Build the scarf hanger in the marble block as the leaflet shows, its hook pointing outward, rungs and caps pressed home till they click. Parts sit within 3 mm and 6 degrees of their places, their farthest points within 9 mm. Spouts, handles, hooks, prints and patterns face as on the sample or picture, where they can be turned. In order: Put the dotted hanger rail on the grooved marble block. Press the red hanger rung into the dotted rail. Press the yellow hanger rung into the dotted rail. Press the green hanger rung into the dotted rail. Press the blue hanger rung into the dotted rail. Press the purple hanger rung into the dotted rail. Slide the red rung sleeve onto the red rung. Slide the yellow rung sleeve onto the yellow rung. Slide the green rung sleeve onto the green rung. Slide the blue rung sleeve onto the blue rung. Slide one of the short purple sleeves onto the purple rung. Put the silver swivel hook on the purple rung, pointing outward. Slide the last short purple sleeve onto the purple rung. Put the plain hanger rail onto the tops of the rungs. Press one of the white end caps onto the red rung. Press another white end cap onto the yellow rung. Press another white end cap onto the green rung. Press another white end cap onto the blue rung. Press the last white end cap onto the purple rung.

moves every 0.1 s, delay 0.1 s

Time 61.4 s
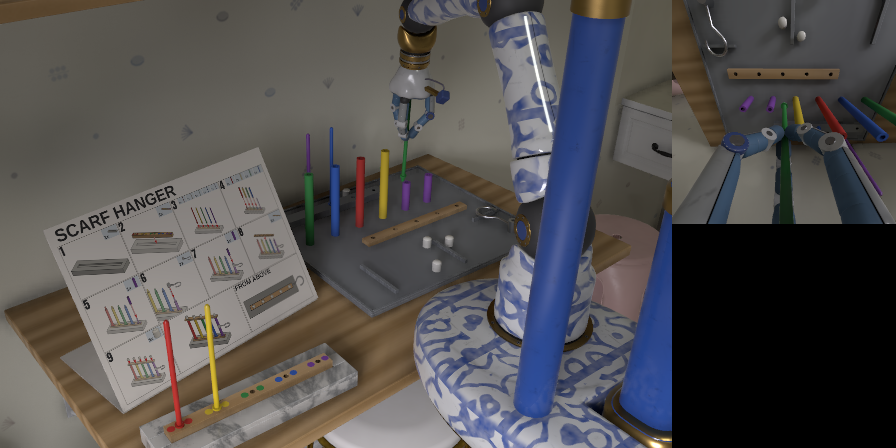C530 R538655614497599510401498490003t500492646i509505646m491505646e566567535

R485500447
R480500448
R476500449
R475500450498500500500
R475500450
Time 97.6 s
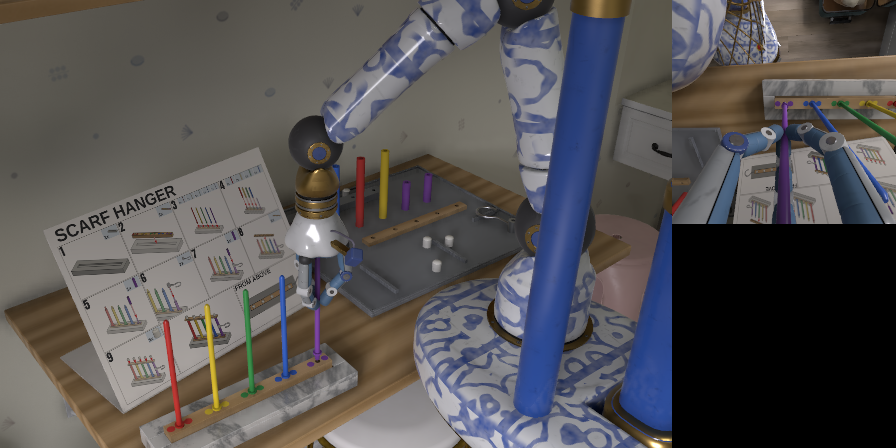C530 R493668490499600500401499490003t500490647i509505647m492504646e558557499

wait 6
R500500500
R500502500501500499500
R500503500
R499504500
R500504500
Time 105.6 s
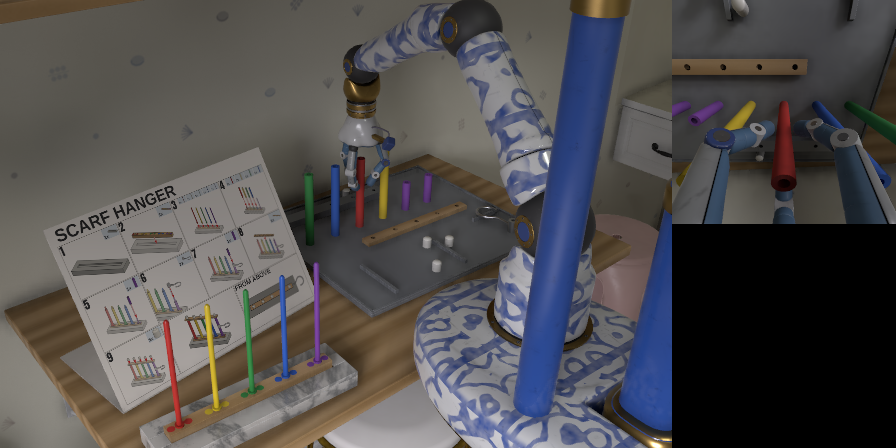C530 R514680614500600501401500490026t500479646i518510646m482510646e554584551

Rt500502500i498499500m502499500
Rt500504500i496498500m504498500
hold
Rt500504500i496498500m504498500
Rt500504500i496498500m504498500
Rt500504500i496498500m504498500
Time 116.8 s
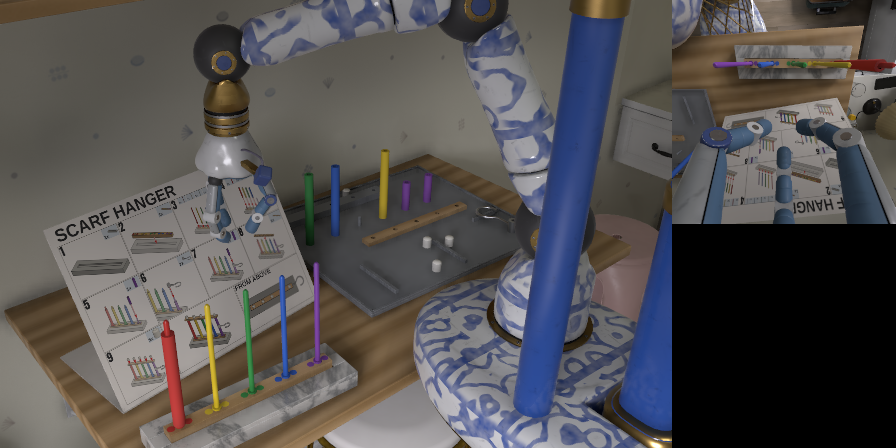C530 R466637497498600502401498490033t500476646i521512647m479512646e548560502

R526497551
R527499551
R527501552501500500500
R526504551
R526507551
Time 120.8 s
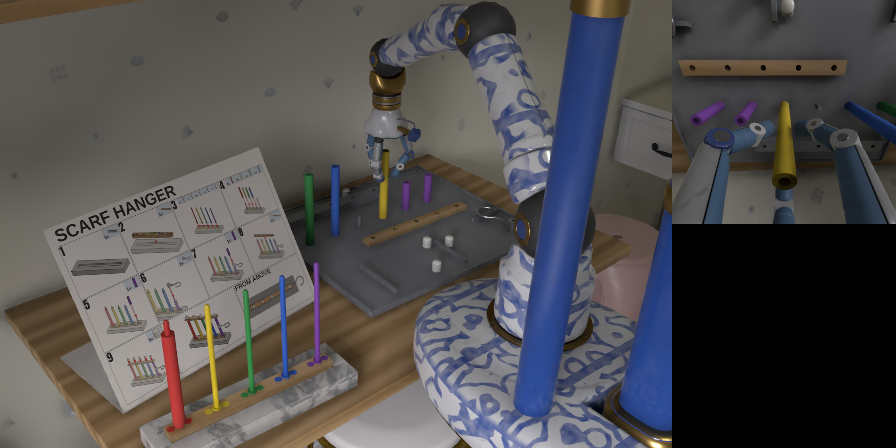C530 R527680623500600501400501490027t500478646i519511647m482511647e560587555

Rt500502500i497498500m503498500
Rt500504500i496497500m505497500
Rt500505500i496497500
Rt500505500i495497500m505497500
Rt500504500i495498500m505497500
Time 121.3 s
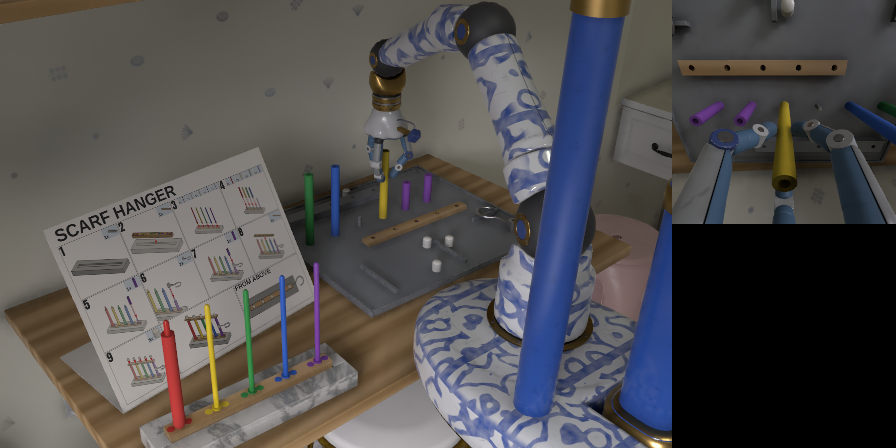C530 R527680623500600501401501490017t500483646i515508647m486508647e560587555

Rt500504500i495498500m505497500
Rt500501499i497499498m503499498
Rt500504498i493496496m507496496
Rt500508496i489494493m511494493
Rt500509496i489493494
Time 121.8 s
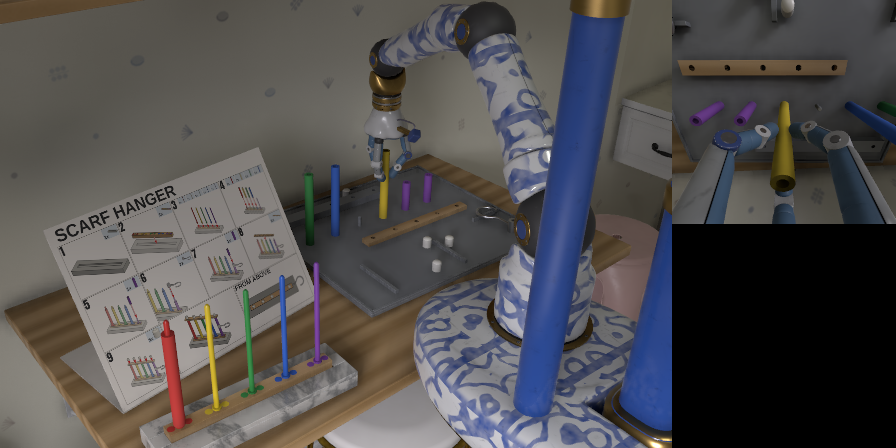C530 R527680623500600501401501490013t500485646i513507647m488506647e560587555

hold
Rt500508496
hold
hold
R500495500
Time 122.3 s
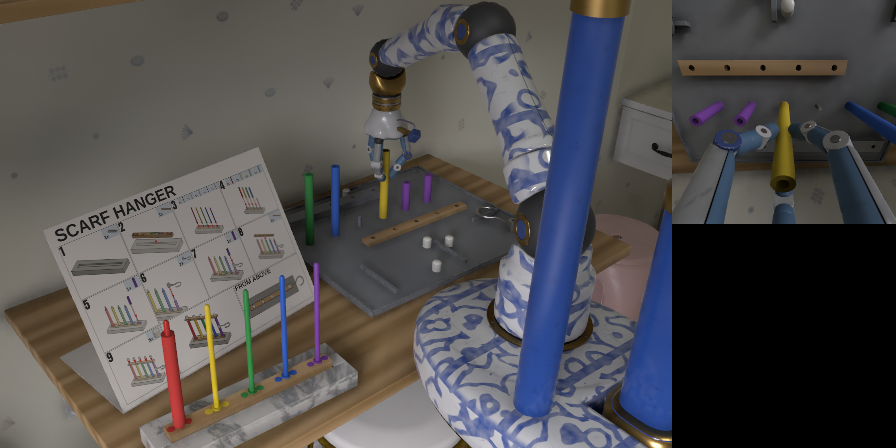C530 R527680623500600501401501490012t500485646i513507646m488506646e560587555

R500490499
R499481497
R498473493
R494469483501500501500
R490471471
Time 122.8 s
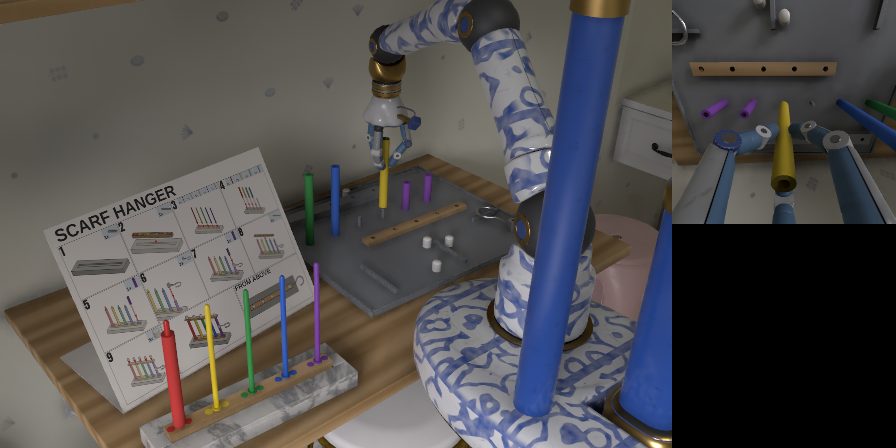C530 R526669620500600502401500490012t500485646i513507646m488506646e561581550

R486475460501500501500
R483479453
R482481450500500501500
R482483450501500501500
R482484449
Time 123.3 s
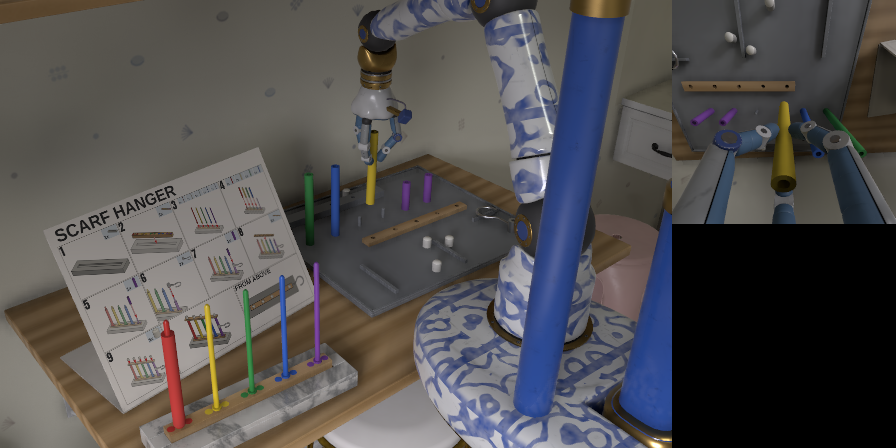C530 R517658596498600504401498490012t500485646i513507646m488506646e562566532

R482485449500500501500
R482485449
R482485450500500501500
R481485450500500501500
R480485449500500501500
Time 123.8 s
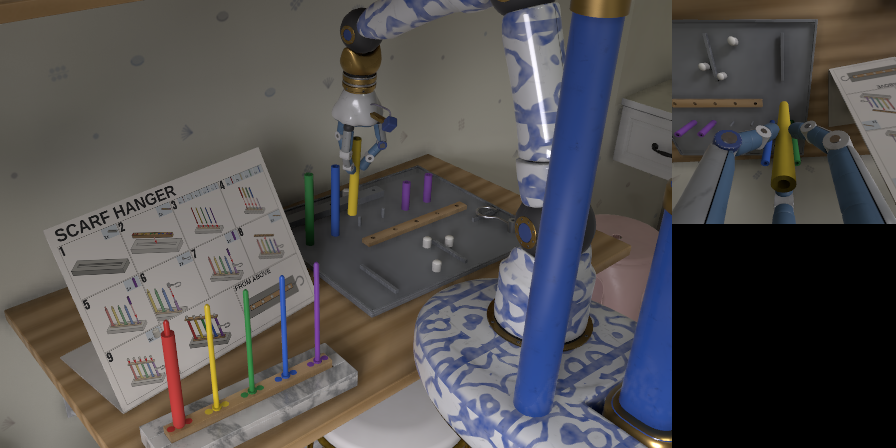C530 R507650570496600506401497490012t500485646i513507646m488507646e564558513

R480485449500500501500
R480485450
R480486450500499501500
R481486450
R481486450500500501500
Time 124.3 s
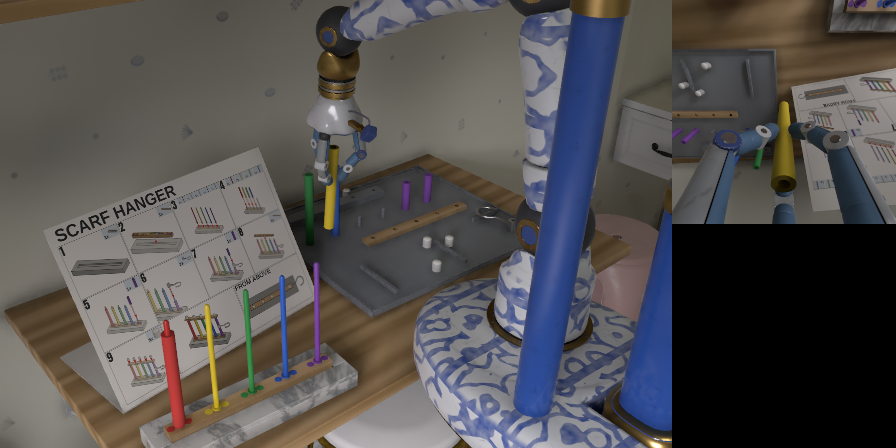C530 R497643543494600508401495489012t500485646i513507646m488507646e567555500

R480486451
R479486451
R479486451
R479486450500500500500
R479486451
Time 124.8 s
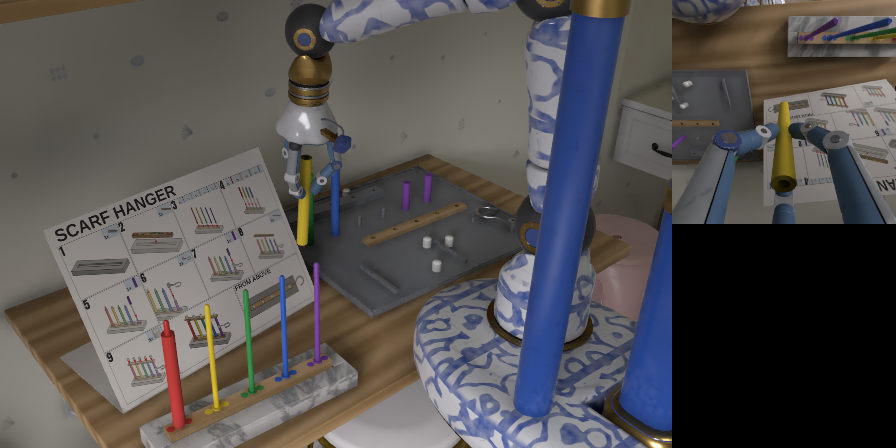C530 R486635517494599508401495490012t500485646i513507646m488507646e567555496

R478487451
R477486452
R476485452498500500500
R475484453498500499500
R474483454498500498500
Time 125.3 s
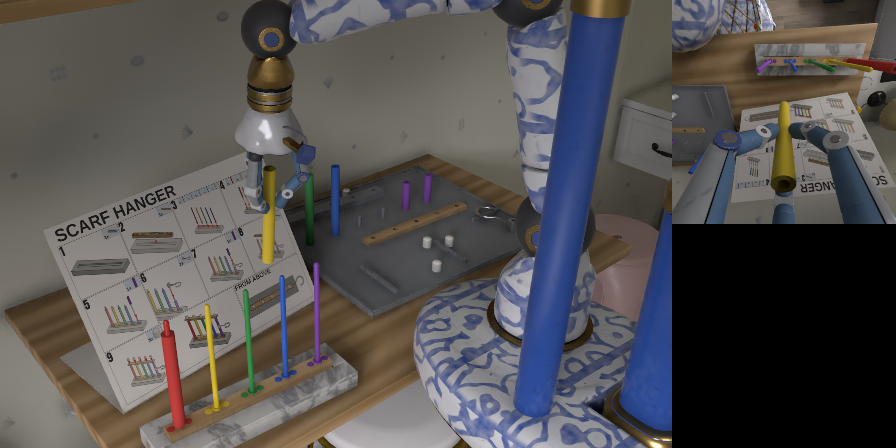C530 R473627491494600507401495490012t500485646i513507646m488507646e557557498

R473483455497499498500
R472484455496499498500
R473487457497500498500
R476495463497500498500
R481502471i490492494m510494494
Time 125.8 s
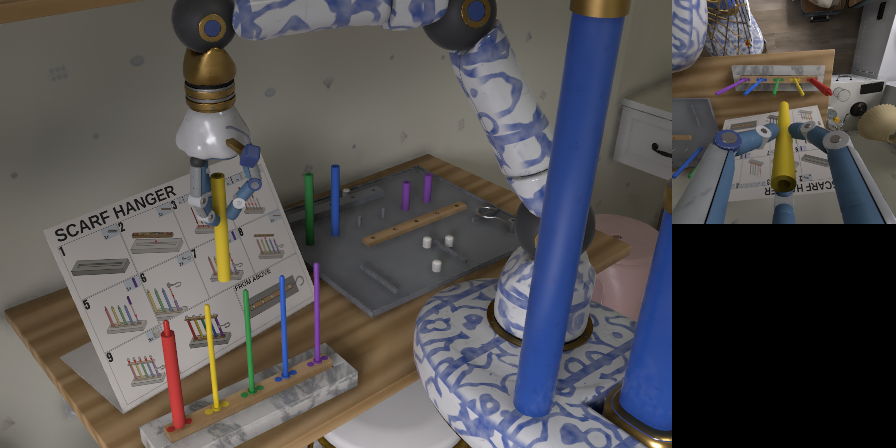C530 R459621468499600502400499490012t500485646i513507646m488507646e535566496

R489506483498500500500
R495506492
R499504498
hold
hold
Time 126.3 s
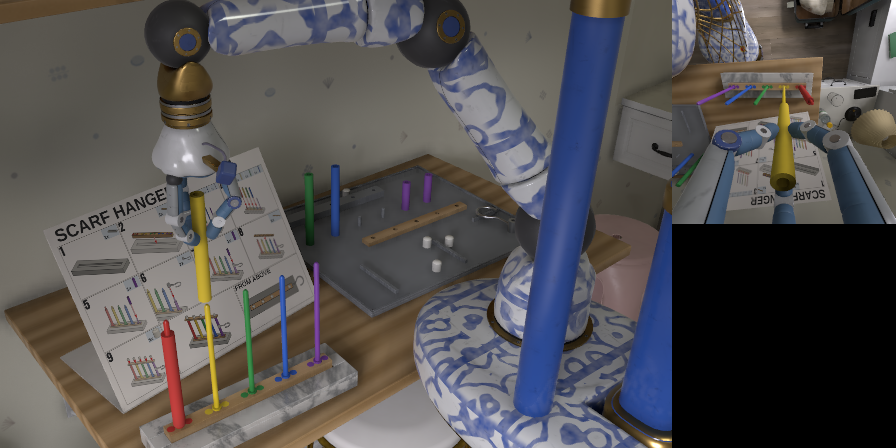C530 R456623464499600501400499490012t500485646i513506646m489506646e531569495

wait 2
R500500501
R500501501499500499500
R500503500
R499505500499500499500i489494494m509494495
R500505501499500499500
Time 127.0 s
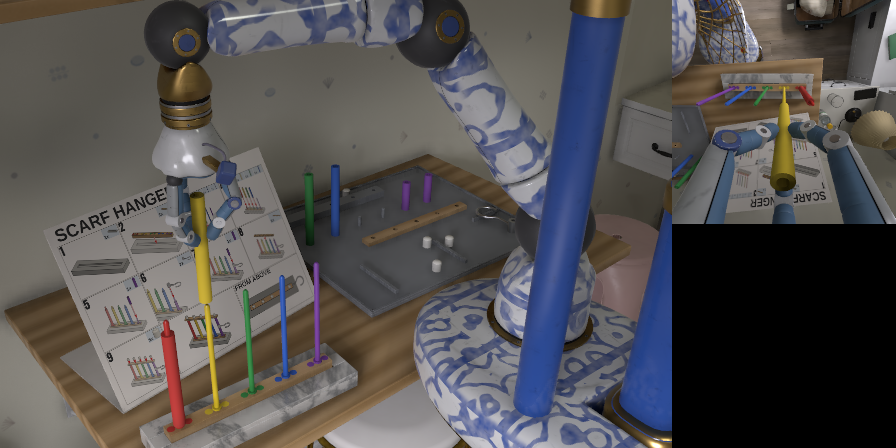C530 R456624464500600500400500490012t500485646i513506646m489506646e530569495

R500505501
R500504501
R500504500
hold
hold
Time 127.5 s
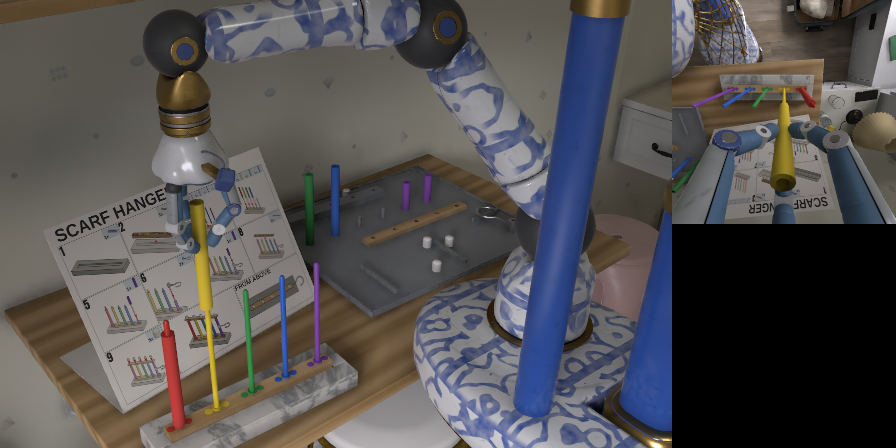C530 R456626464501600499400501490012t500485646i513507646m489506646e530569495

hold
R500505500
R500513500
R500525501e497503506
R501534501e496503507
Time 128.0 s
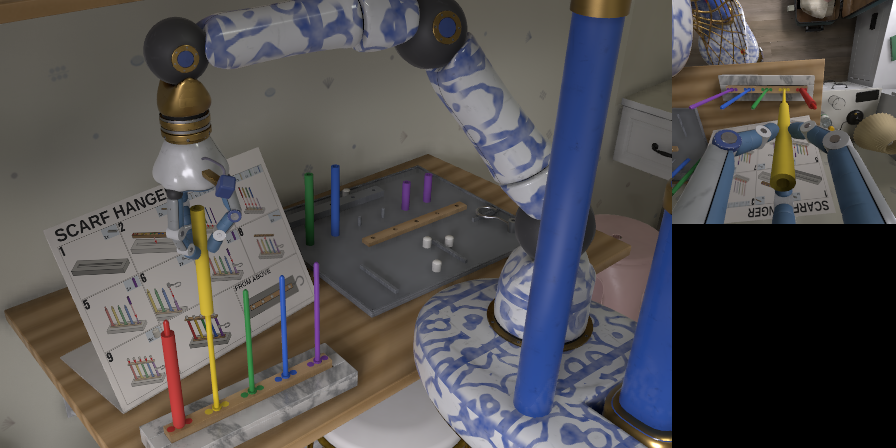C530 R456630464501600499401501490012t500485646i513507646m489506646e530570497

R500540501
R500543500
R501544500
R501543500
R500542500
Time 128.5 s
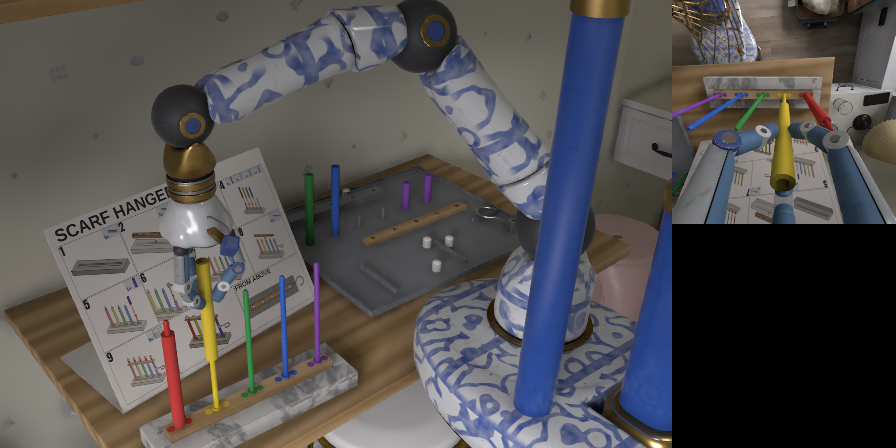C530 R456652464501600499401501490012t500485646i513507646m489506646e526573499

R500540500
R500533500
R500524500
R500514500
R500506501t500506497i492495496m506496497
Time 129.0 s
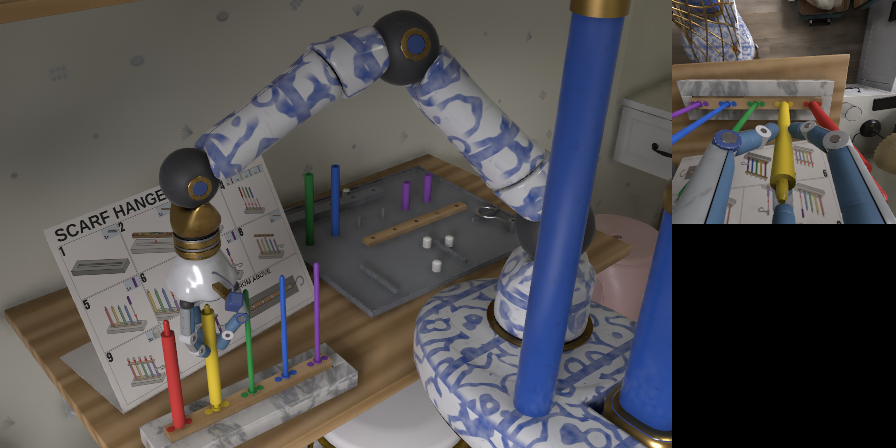C530 R455670464501600499401501490012t500485646i513507646m489506646e521577499

Rt500502499i497498499m502499499
Rt500499500i501500500m499500500
Rt500499500i501501500m499501500
Rt500498500i502501500m499501500
Rt500498500i502501500m498501500
Rt500496500i504502500m497502500
Rt500497500m496502500
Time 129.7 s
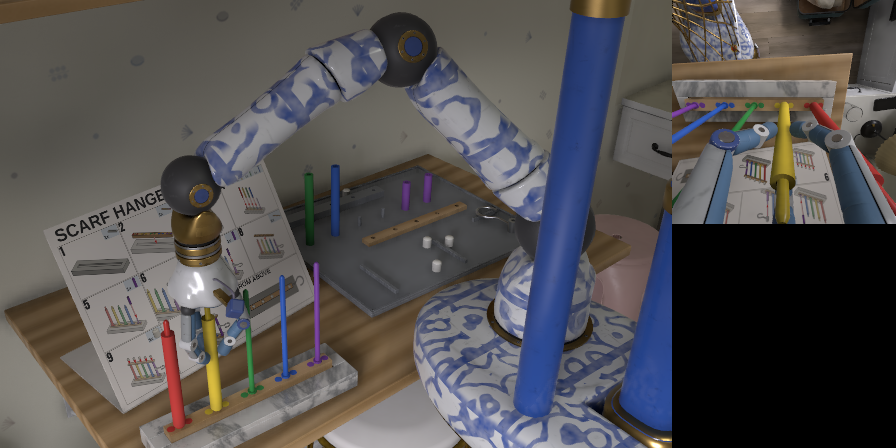C530 R455671464501600499401501490018t500482646i515508647m486507647e521577499

R501500500m496502500
Ri501501500m497502500
R500500500
Ri500501500
hold
hold
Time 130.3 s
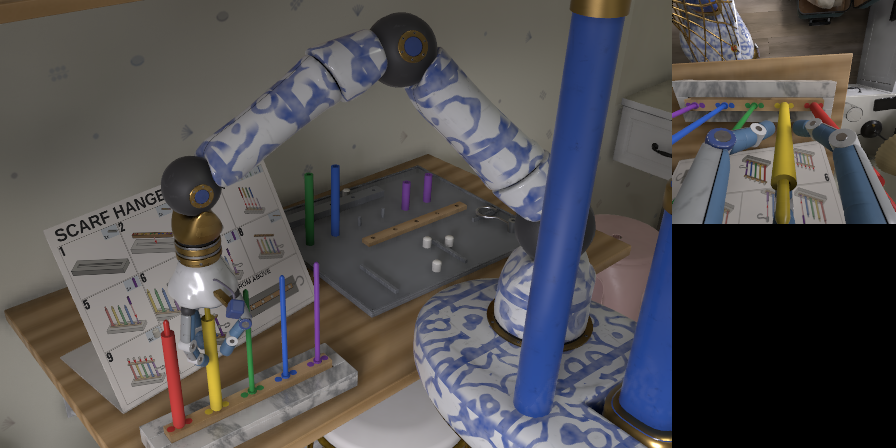C530 R455671464501600499401501490026t500479646i518510647m482510647e521577499

R500497500t500496500i503502500m497502500
R500492500
R500481500
R500469500
R501457500
R501451502
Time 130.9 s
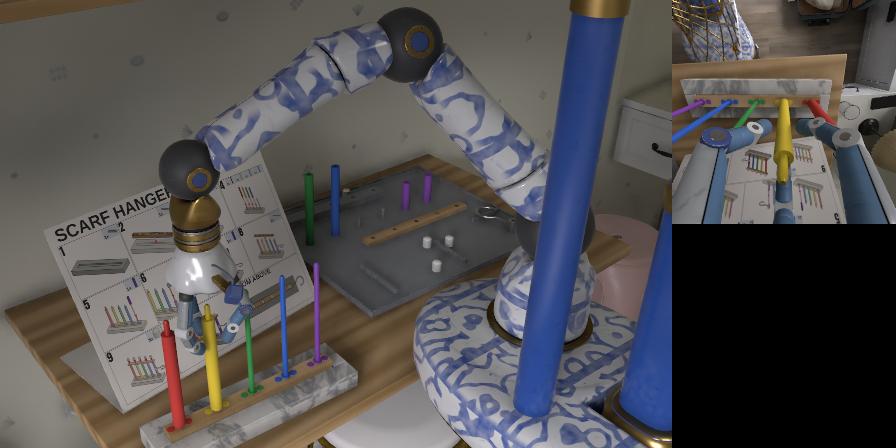C530 R455661464501600499401501490033t500476646i521512647m479512647e525573498

R502453508501500499500
R504459517502500499500
R507471531503500500500
R510484544504501500500
R511493552505501500500
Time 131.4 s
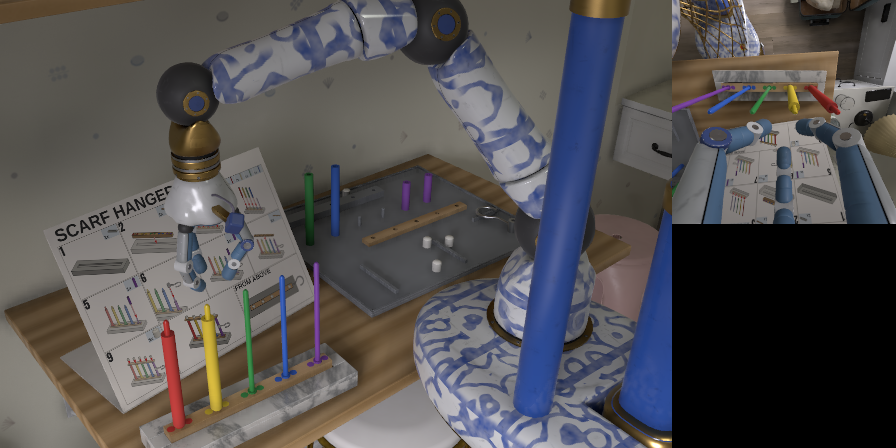C530 R458641474500600502400501490033t500475646i521512647m479512647e534567501

R512498554505500500500
R512501554505500500500e519492514
R513503554505500500500
R513504555504500500500
R513504554503500500500
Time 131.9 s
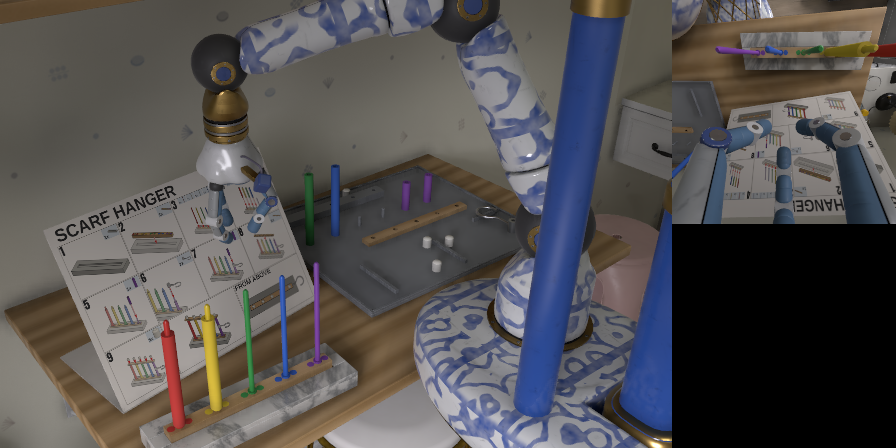C530 R465641502500599510400501491033t500475646i521512647m479512647e544563507

R514505554
R514507554502501500500
R514508554
R515508553
R515508554500500501500
